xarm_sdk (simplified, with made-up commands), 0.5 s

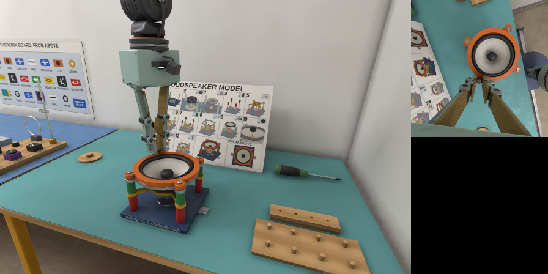R 594 -273 137, 0 0 -100, -91 42 0, 18. Camera 96 -565 375, 89 27 -36, 30 -95 2
arm.set_servo_cartesian([593.7, -272.6, 137.2, -179.8, 0.0, -114.8])
arm.set_gripper_position(86)

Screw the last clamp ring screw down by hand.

arm.set_servo_cartesian([593.7, -272.7, 137.1, -179.8, 0.0, -67.6])
